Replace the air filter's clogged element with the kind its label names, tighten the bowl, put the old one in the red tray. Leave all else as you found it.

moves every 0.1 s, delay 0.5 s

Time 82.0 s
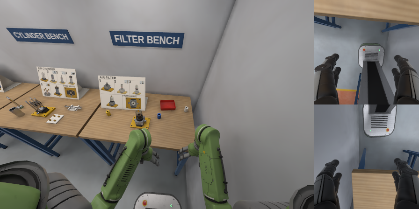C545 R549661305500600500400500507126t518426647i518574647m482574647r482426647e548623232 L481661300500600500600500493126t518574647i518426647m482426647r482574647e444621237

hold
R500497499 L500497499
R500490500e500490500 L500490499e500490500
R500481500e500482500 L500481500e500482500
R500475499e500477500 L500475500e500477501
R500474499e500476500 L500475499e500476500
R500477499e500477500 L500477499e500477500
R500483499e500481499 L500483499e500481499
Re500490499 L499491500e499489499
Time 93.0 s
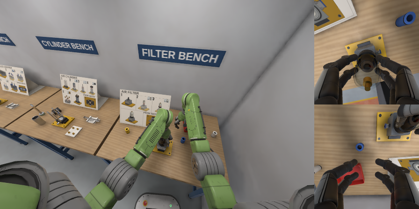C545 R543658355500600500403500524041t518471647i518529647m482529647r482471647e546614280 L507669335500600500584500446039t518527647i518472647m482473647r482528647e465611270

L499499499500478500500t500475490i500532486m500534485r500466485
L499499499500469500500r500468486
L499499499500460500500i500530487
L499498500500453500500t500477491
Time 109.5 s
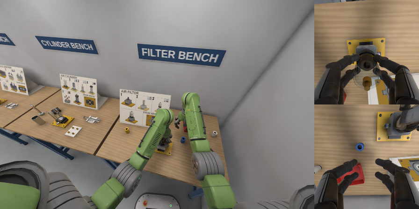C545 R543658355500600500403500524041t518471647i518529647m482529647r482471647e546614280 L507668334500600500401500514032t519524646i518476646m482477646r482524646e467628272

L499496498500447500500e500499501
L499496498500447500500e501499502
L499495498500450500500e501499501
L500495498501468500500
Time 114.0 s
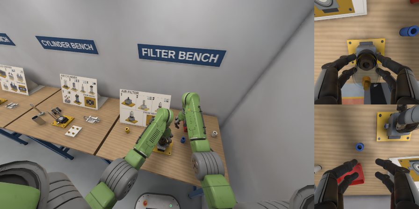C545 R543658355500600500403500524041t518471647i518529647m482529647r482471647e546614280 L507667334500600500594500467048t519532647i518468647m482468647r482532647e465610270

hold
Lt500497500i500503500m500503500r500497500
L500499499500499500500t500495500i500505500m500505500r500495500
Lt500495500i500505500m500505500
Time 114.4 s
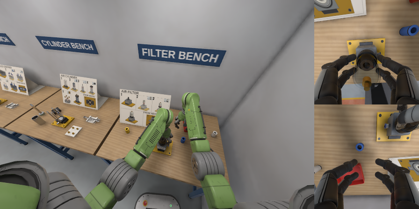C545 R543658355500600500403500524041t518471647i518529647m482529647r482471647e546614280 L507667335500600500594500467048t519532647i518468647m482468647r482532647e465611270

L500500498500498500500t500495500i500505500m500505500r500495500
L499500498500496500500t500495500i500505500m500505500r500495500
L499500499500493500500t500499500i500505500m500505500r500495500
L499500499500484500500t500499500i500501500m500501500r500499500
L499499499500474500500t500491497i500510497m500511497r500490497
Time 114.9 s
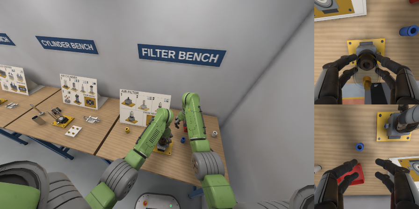C545 R543658355500600500403500524041t518471647i518529647m482529647r482471647e546614280 L507667335500600500595500468040t519528647i518471647m482472647r482528647e465611270

L500499499500462500500t500484495i500519493m500520493r500480493
L500500499500452500500t500481493i500523491m500524491r500477491
L499499499500448500500i500523491m500524491r500477491
L499499499500447500500t500481493i500526490m500526490r500475490
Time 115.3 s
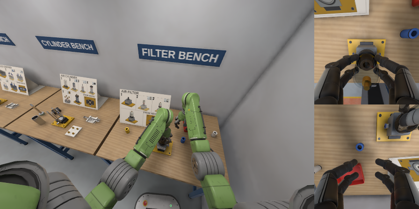C545 R543658355500600500403500524041t518471647i518529647m482529647r482471647e546614280 L507667335500600500598500480037t519527647i518474647m482474647r482526647e465612270

L499499499500446500500
L499498499500446500500
L499499499500447501500
L499499499500446501500
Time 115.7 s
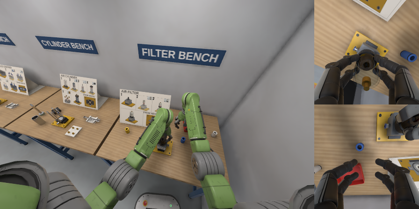C545 R543658355500600500403500524041t518471647i518529647m482529647r482471647e546614280 L507667334500600500590500543033t519524646i518476646m482475646r482523646e465615270

L499499499500446500500
L499499499500446500500
L499499499500447500500
L499499499500447500500
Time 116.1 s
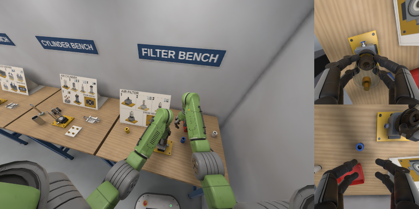C545 R543658355500600500403500524041t518471647i518529647m482529647r482471647e546614280 L507667334500600500533500594032t519524646i518476646m482476646r482523646e466619271

L499499499500447500500
L499498498500446500500
L499498498500446500500
L499498499500446500500e501502501
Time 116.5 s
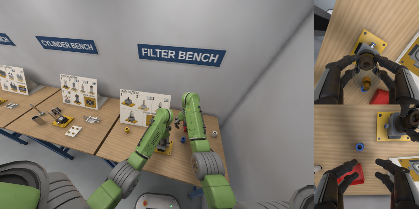C545 R543658355500600500403500524041t518471647i518529647m482529647r482471647e546614280 L507667334500600500457500590032t519524646i518476646m482476646r482523646e466623271

L499498498500447500500
L499497498500447500500e501500502
L500497499500446500500e501499502
L500497499500446500500e500498502
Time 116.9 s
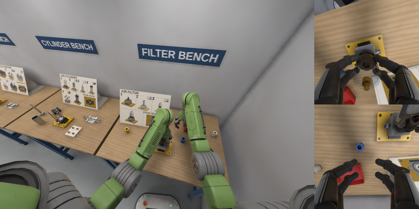C545 R543658355500600500403500524041t518471647i518529647m482529647r482471647e546614280 L507667334500600500406500533032t519524646i518476646m482476646r482523646e467627272

L499496498501446500500e500499502
L500496499501447500500e500499502
L500498498500447499500e500498502
L500499499500450499500
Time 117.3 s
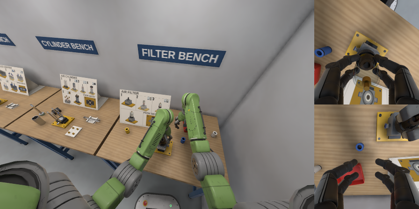C545 R543659355500600500403500524041t518471647i518529647m482529647r482471647e546615280 L507668334500600500410499457032t519524646i518476646m482476646r482523646e467628272

L499499499500468500500
L499499499500488500500
Lt498482493i501525490m501526490r501476490
Li501525491m501526490r501476491
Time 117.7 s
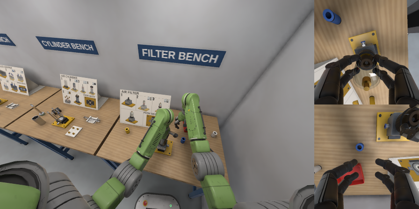C545 R543659355500600500403500524041t518471647i518529647m482529647r482471647e546615280 L507667335500600500467500406032t520524646i518476646m482476646r482523646e467628273

Li501525491m501526490r501476491
Lt499484495i501521493m501522492r501479493
L500493499t499487496i501517495m501518494r501483495
L500483499i501517495m501518494r501483495
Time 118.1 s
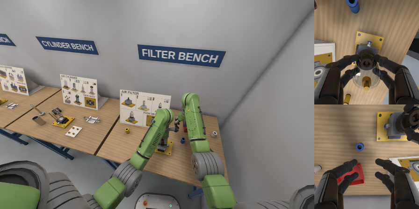C545 R543659355500600500403500524041t518471647i518529647m482529647r482471647e546615280 L507667334500600500495500400032t519524646i518476646m482476646r482523646e467629273

L500474499i501517494m501518494r501483494
L499467499t500486496i501519494m501520494r501482494
L497469496t500484494i501522492m501522492r501479492
L493478492t499482494i501524491m501525491r501477491
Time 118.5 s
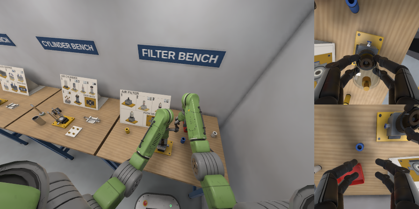C545 R543659355500600500403500524041t518471647i518529647m482529647r482471647e546615280 L507666334500600500494500400033t519525646i518476646m482475646r482523646e467628273

R494498496 L488490484t499481493i501525490m501526490r501475490
R484497490 L481499476i501525491m501526490r501476491
R472496483 L475505468i501525491m501526490r501476491
R461495476 L470507462i501525491m501526490r501476491
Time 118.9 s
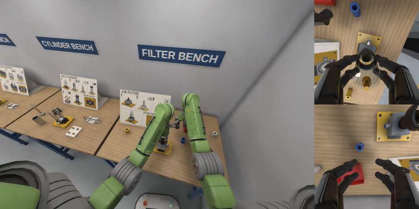C545 R543659355500600500403500524041t518471647i518529647m482529647r482471647e546615280 L507654334500600500494500400033t519524646i518476646m482475646r482523646e467620273

R454496473e492503491 L467507459i501525491m501526490r501476491e473502459
R452498472e486505485 L467507459i501525491m501526490r501476491
R454502474e488506486 L468508460i501525491m501526490r501476491
R458506476e489505486 L469509460i501525491m501526490r501476491
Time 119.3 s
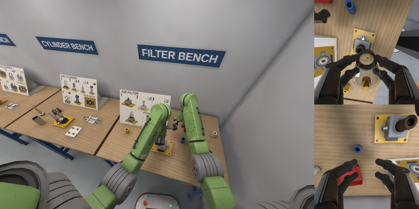C545 R537659352500600500403500524041t518471647i518529647m482529647r482471647e544616277 L499653325500600501494501400032t519524646i518476646m482475646r482523646e461619263

R466508480e491505490 L473508465i501525491m501526490r501476491
R478507487 L479505472i501525491m501526490r501476491
R489505493 L486504481i501525491m501526490r501476491
Li501525491m501526490r501476491
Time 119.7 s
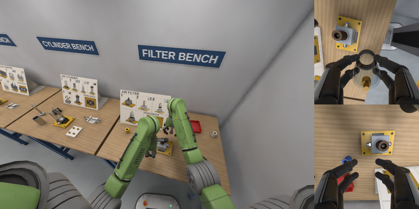C545 R518658341501600501403501524041t518471647i518529647m482529647r482471647e539618271 L487656309501600501494501400032t519524646i518476646m482475646r482523646e450621246

L499501497i501525491m501526490r501476491
Li501525491m501526490r501476491
Li501525491m501526490r501476491
Li501525491m501526490r501476491
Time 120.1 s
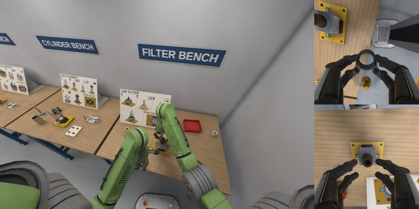C545 R508660336501600500403501524041t518471647i518529647m482529647r482471647e536619268 L477657297501600501494501400032t519524646i518476646m482475646r482523646e443621233

Li501525491m501526490r501476491
R500505498t500506500i500495500m500495500r500506500 Li501525491m501526490r501476491
R500515498 Li501525491m501526490r501476491
R500521498500501500500t500506500i500495500m500495500 Li501525491m501526490r501476491
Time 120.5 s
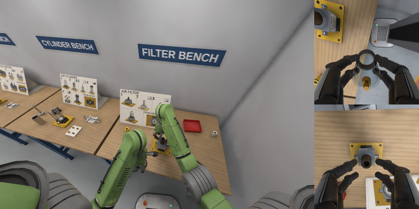C545 R507660335500600500403500524041t518471647i518529647m482529647r482471647e536619267 L477657297500600500494500400032t519524646i518476646m482475646r482523646e443621233

R501521499t500506500i500495500m500495500r500506500 Li501525491m501526490r501476491
R501515499t500506500i500495500m500495500r500506500 Li502525491m502526490r502476491
R501507499t500506500i500495500m500495500r500506500 Li502525491m502526490r502476491
Rt500506500i500495500m500495500r500506500 Li502525491m502526490r502476491
Rt500506500i500495500m500495500r500506500 Li502525491m502526490r502476491
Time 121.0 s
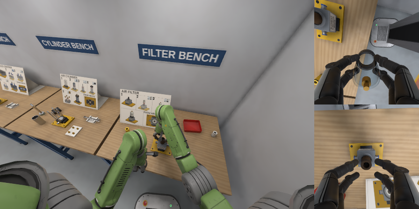C545 R507664335500600500403500524032t518477647i518525647m482525647r482476647e536622267 L477657297500600500494500400032t519524646i518476646m482475646r482523646e443621233

Rt500506500i500495500m500495500r500506500 Li502525491m502526490r502476491
Rt500506500i500495500m500495500r500506500 Li502525491m502526490r502476491
R500499499t500501500i500495500m500495500r500506500 Li502525491m502526490r502476491
Ri500495500m500495500r500501499 Li502525491m502526490r502476491
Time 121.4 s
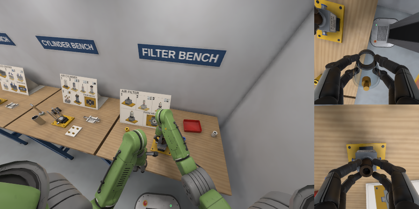C545 R507669335500600500403500525020t518483647i518520647m482520647r482482647e537624266 L477657297500600500494500400032t519524646i518476646m482475646r482523646e443621233

Ri500499500m500495500 Li502525491m502526490r502476491
Rt500507498i500495498m500495498r500507497 Li502525491m502526490r502476491
Rt500512495i500488495m500489495r500516494 Li502525491m502526490r502476491
Rt500517493i500481491m500483491r500523490 Li502525491m502526490r502476491
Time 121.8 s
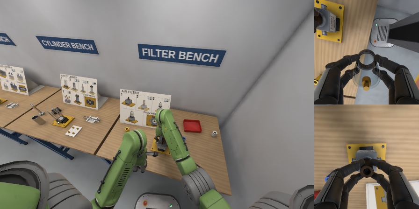C545 R507669335500600500403500525009t519489647i518514647m482514647r482488647e537624266 L477657297500600500494500400032t519524646i518476646m482475646r482523646e443621233

Rt499515493i500481491 Li502525491m502526490r502476491
Rm500483491 Li502525491m502526490r502476491
Rm500483492r500517492 Li502525491m502526490r502476491
Li502525491m502526490r502476491
